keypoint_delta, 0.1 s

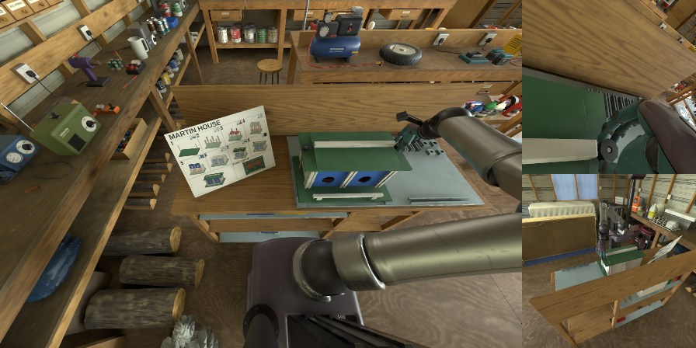R 558 522 491, 0 100 0, 48 0 88, 18, tips 10 30 123, 25 61 125, 6 66 125, -10 43 56, -22 42 50. Base. Head 0 56. Camera 729, 0 83 56, 100 0 0

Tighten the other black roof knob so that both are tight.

R501499500508500513494500487t517530488i496487495m500482492r500500500l501499501 B500500500
